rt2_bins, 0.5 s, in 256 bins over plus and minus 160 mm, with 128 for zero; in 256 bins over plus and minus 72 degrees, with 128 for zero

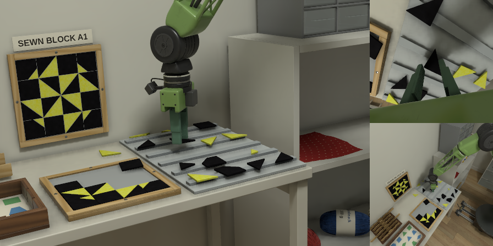R 909 -44 37, 0 0 -100, 16 -99 0, 34. Base. Camera 241 1071 442, 49 -83 -27, -87 -49 -5

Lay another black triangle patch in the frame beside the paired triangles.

0 129 213 128 128 128 130 184 128 128 128
